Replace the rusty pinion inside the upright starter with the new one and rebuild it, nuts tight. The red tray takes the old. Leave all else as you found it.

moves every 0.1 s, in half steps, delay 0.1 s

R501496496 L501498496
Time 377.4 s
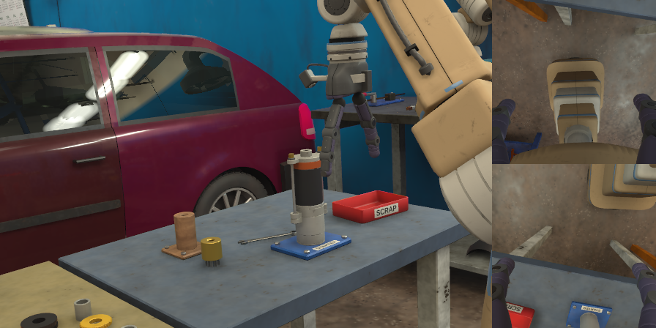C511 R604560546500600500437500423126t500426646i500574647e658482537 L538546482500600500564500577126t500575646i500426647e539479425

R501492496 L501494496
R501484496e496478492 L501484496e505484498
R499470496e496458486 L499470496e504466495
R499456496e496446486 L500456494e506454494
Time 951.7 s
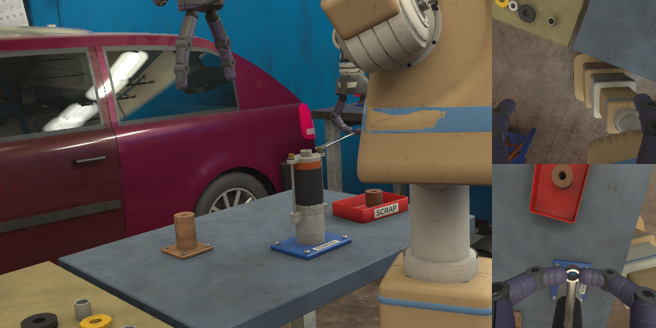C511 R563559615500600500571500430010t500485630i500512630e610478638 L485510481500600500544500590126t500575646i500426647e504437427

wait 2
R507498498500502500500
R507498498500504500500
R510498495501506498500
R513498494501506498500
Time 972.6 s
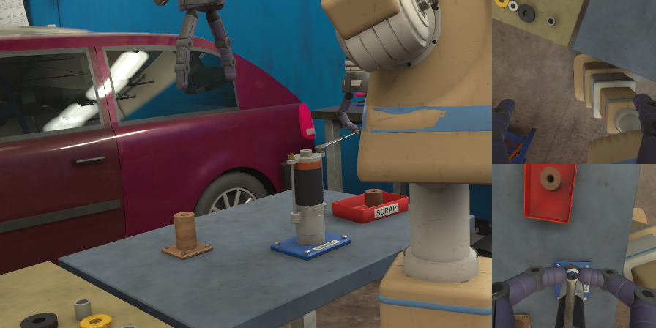C511 R565558612499600500562501422009t500485630i500511630e611476637 L485510482500600500544500590126t500575646i500426647e504437427

hold
R503498499501496498500
R497498503501492498500
R492498510500488500500
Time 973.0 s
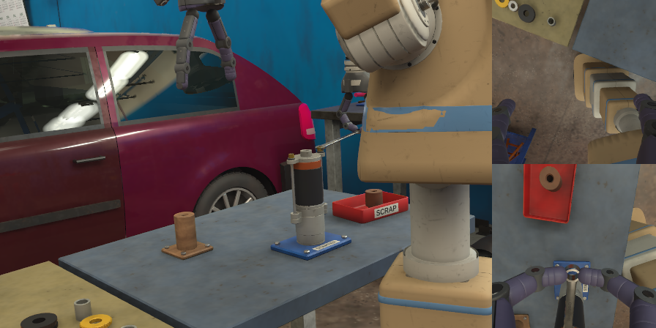C511 R565558613500600501564500423010t500485630i500512630e610476637 L485510482500600500544500590126t500575646i500426647e504437427

R491496514500486500500
R495496513502488501500
R499496508
R501496503
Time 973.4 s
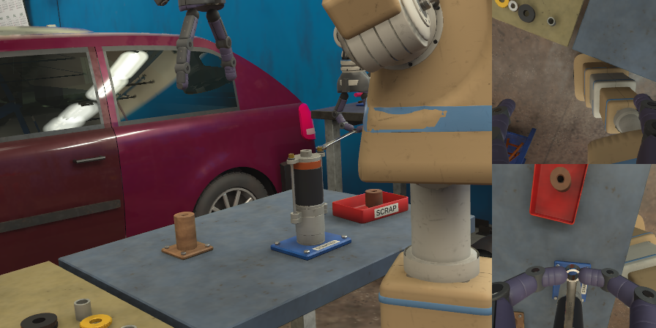C511 R564558616500600501570501429010t500485630i500512630e610476637 L485510482500600500544500590126t500575646i500426647e504437428

hold
hold
R504494501
R508494507
R509492510
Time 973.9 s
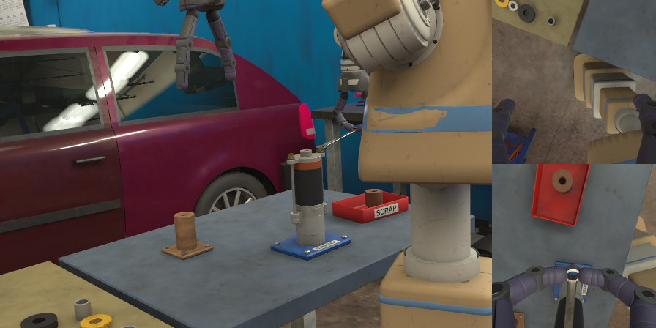C511 R565557618500600501570501429010t500485630i500512630e611477637 L485510482500600500544500590126t500575646i500426647e504437428

R507486509e511496498
R502476507500498500500e506482494
R494468504500492500500e499472491
R480474510500482500500
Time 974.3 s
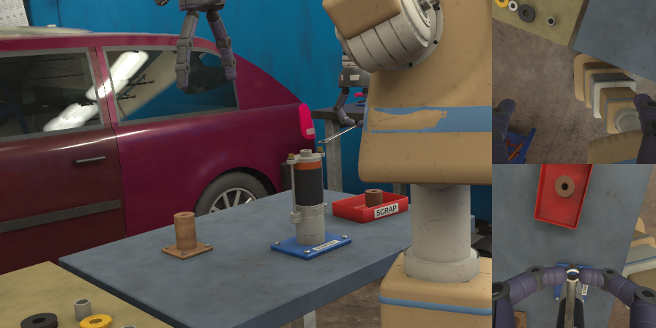C511 R564552620499600501573501432010t500485630i500512630e613474636 L485510482500600500544500590126t500575646i500426647e504437428

R468486518500470500500
R462496523500464500500
R460496524500462500500
R458496521502462501500
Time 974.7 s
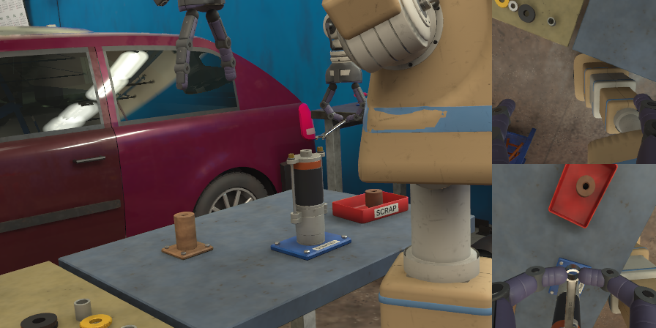C511 R555552625500600500588500453010t500485630i500512630e607471636 L485510482500600500544500590126t500575646i500426647e504437428

R458496517501462503500
R457496512501462503500
R456496510499462502500
R453496507499462502500
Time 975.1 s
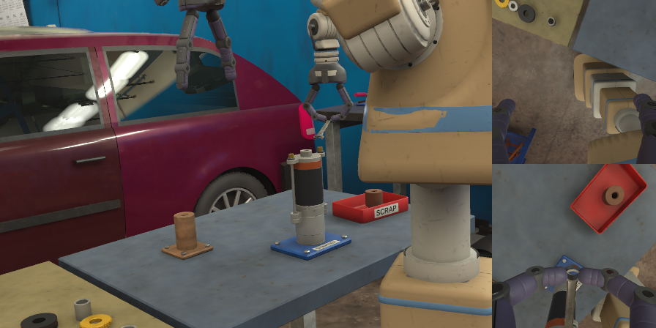C511 R547552628500600500597500477010t500485630i500512631e599469634 L485510482500600500544500590126t500575646i500426647e504437428

R454496503502464501500e452486487
R453496500502462501500e450484484
R455496497499462502500e453488483
R456498493499462502500
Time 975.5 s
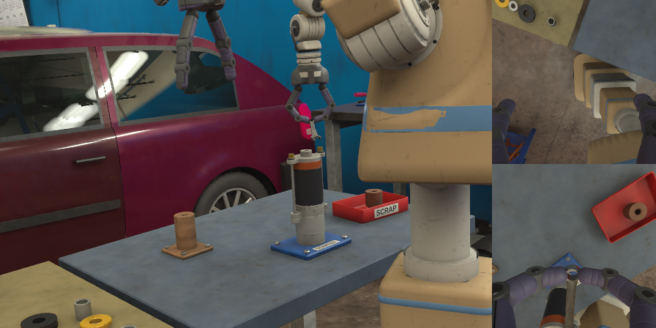C511 R535552629500600500600500509010t500485630i500512630e589466631 L485510482500600500544500590126t500575646i500426647e504437428

R455498488501462503500
R454496486501464503500
R455496484500464500500
R455496482500462500500
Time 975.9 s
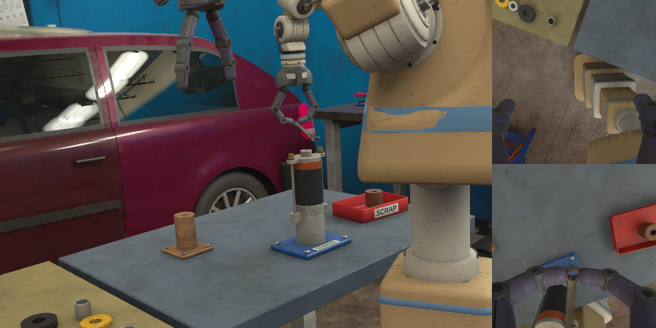C511 R526552627500600500595501533010t500485630i500512630e579465627 L485510482500600500544500590126t500575646i500426647e504437428

R459496479500462500500
R463496474499464502500
R464496470499464502500e462506482
R465496468499462502500e459508479
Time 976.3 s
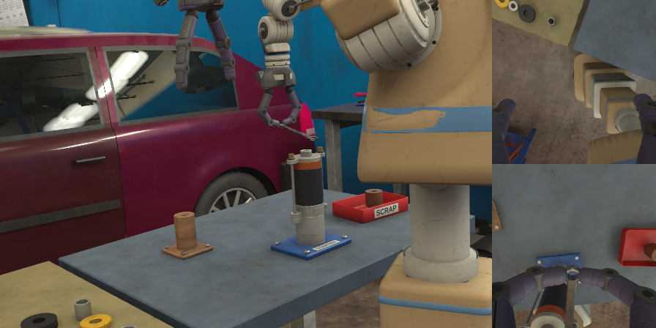C511 R517552622500600499582501558010t500485630i500512631e570465623 L485510481500600500544500590126t500575646i500426647e504437427

R465498466499462502500
R467498463500462500500
R470496464500464500500
R474496461499464502500
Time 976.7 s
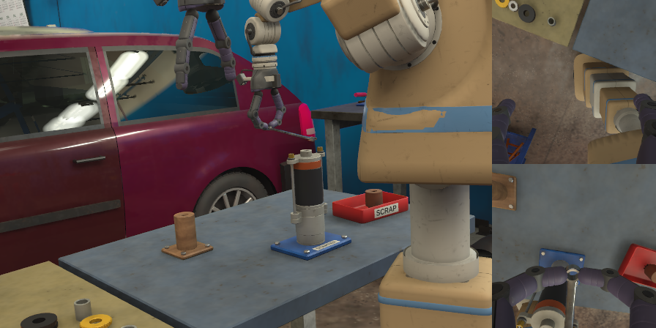C511 R510552614500600499562501578010t500485630i500512631e563464617 L485510481500600500544500590126t500575646i500426647e504437427

R477496456499462502500
R482498455500462500500
R484500456500464500500
R484506460500468500500e473514482
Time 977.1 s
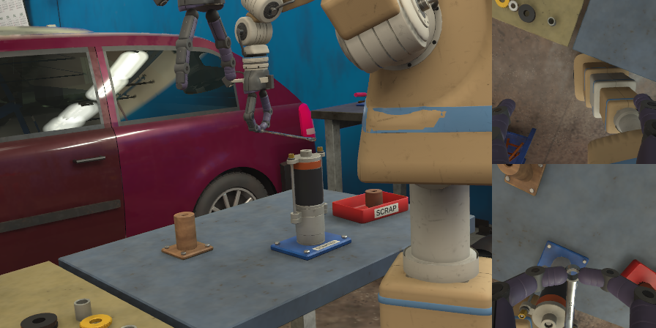C511 R505552605500600499538501593010t500485630i500512631e558463612 L485510481500600500544500590126t500575646i500426647e504437427

R487514470500476500500
R493520485499486502500
R502520494
R504510499
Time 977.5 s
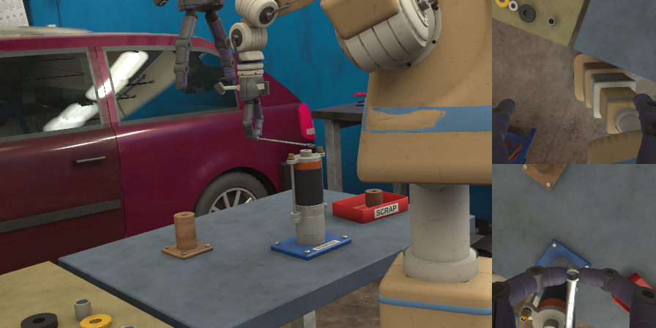C511 R502556601499600499527501596010t500485630i500512631e555467611 L485510481500600500544500590126t500575646i500426647e504437427

hold
R503498499
hold
hold
R503496499501500498500
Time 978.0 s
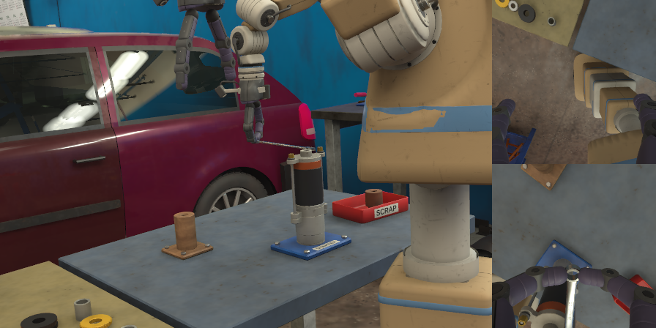C511 R502557601499600499527501596010t500485630i500512631e555467611 L485510481500600500544500590126t500575646i500426647e504437427

R505496498501498498500
R508494494500496500500
R509492493500496500500
R508494494
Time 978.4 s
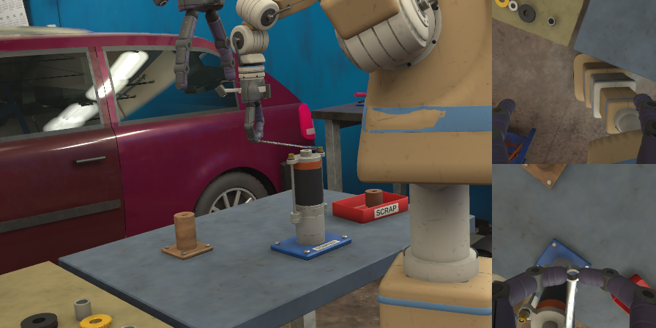C511 R503556600500600499525501597010t500485630i500512631e555466611 L485510481500600500544500590126t500575646i500426647e504437427

R510498497500498500500
R509498499
R509498499
R509498499
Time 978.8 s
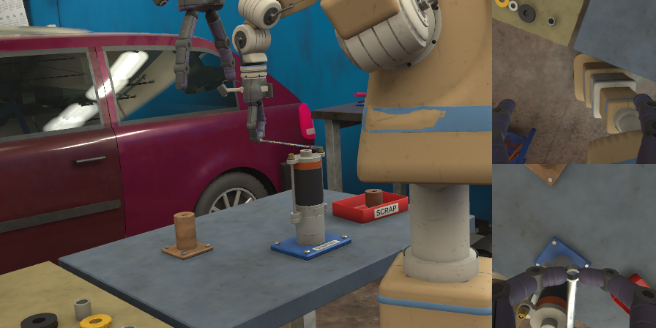C511 R505556600500600499524501597010t500485630i500512631e556466612 L485510481500600500544500590126t500575646i500426647e504437427

R509498499
R509498499
R509498499
R509498499
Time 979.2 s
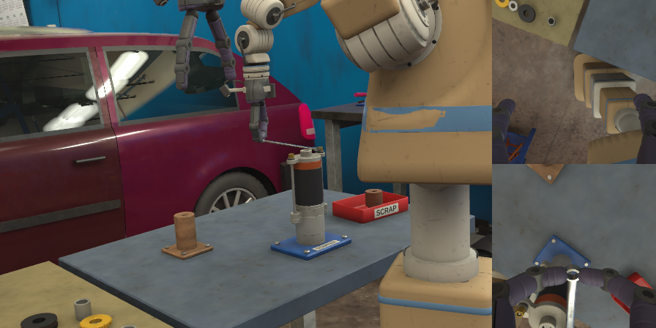C511 R506557600499600499524501597010t500485630i500512631e557466613 L485510481500600500544500590126t500575646i500426647e504437427

R509498499
R509498499
R509498499
hold
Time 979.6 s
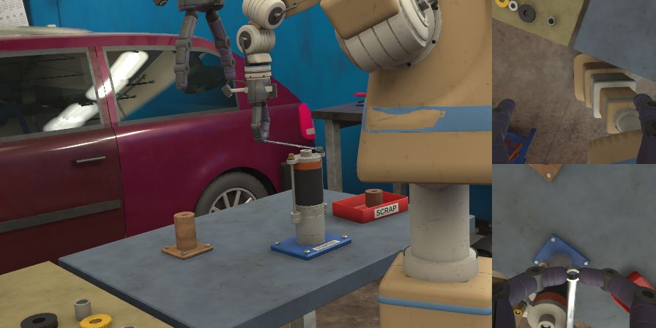C511 R507557600500600499524501597010t500485630i500512631e557466613 L485510481500600500544500590126t500575646i500426647e504437427

hold
Rt500517488i500474479
R503498499
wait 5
R504498501
R504498506500502500500
R505498510
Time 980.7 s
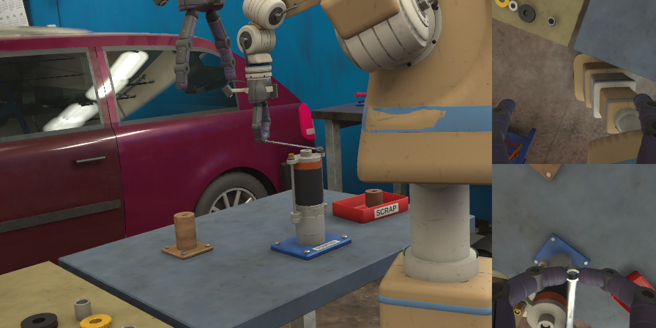C511 R507557601500600499524501597010t500485630i500512631e558466614 L485510481500600500544500590126t500575646i500426647e504437427

R505498510500504500500
R506496508500506500500
R506496508500506500500
R506498508500506500500
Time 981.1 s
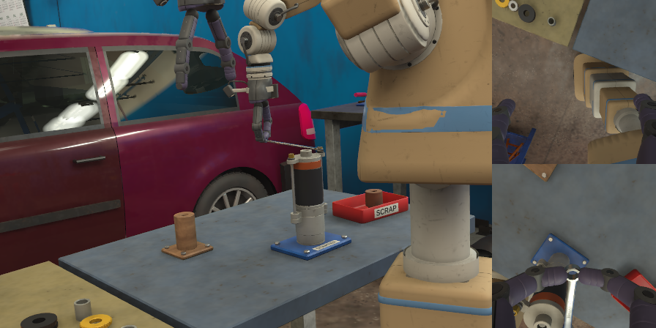C511 R508557603500600499528501596010t500485630i500512631e558466615 L485510481500600500544500590126t500575646i500426647e504437427

R506498508500506500500
R506498508500506500500
R506496508500506500500
R506498508502506501500
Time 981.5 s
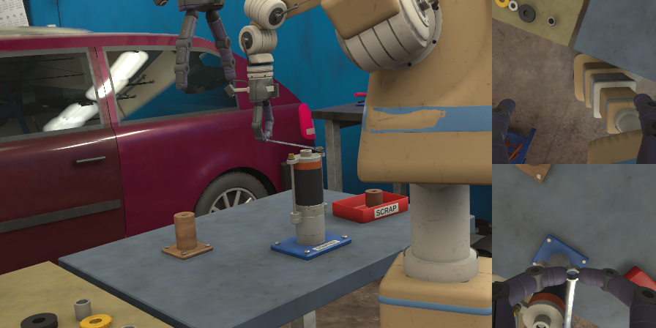C511 R508557604500600499533501595010t500485630i500511630e559467615 L485510481500600500544500590126t500575646i500426647e504437427

R507498509502508501500
R507498511500508500500
R509498512500506500500
R508498513500506500500
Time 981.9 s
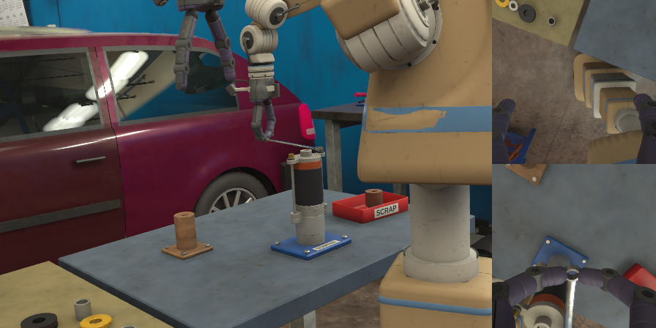C511 R509557605500600499537501593009t500485630i500511630e560467616 L485510481500600500544500590126t500575646i500426647e504437427

R508498513500508500500
R510498514502508501500
R510498514502508501500
R510498514500510500500
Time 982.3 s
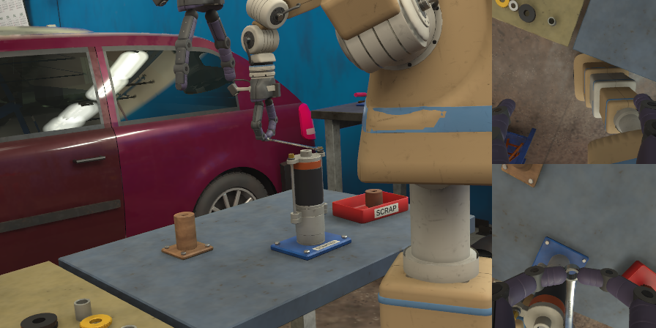C511 R509557607499600499542501591009t500485630i500511630e561467618 L485510481500600500544500590126t500575646i500426647e504437427

R510498514500508500500
R511498512500508500500
R511498512501508498500
R511498512501508498500
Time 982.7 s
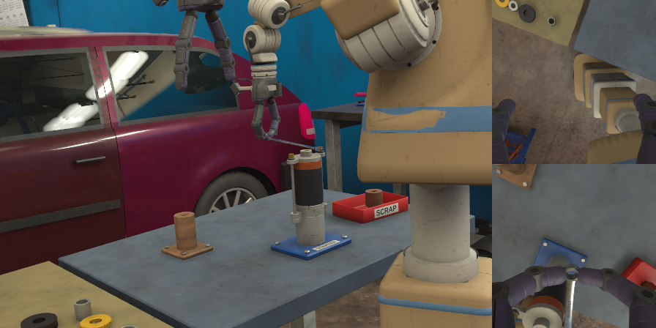C511 R510557609500600499548501588009t500485630i500511630e562467619 L485510481500600500544500590126t500575646i500426647e504437427

R511500512502508501500
R511500512502508501500
R511498512500508500500
R512498513500508500500
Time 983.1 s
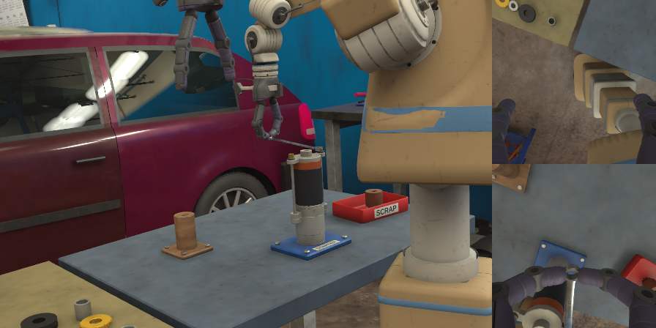C511 R511557610499600499552501585009t500485630i500511630e563468620 L485510481500600500544500590126t500575646i500426647e504437427

R512498513500508500500
R511498512501508498500
R511498512501508498500
R512498513500508500500
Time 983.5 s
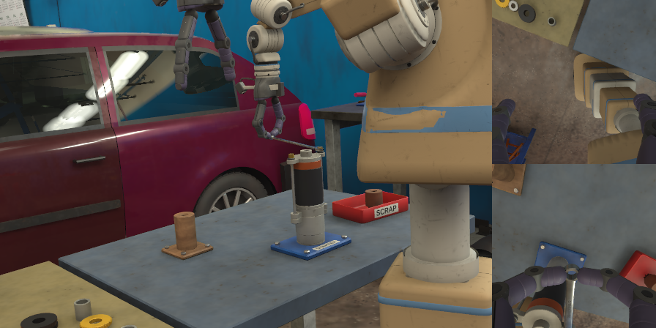C511 R512557612500600499557501582009t500485630i500511630e564468620 L485510481500600500544500590126t500575646i500426647e504437427

R512498513502508501500
R513500511502508501500
R513500511500508500500
R513498511501508498500
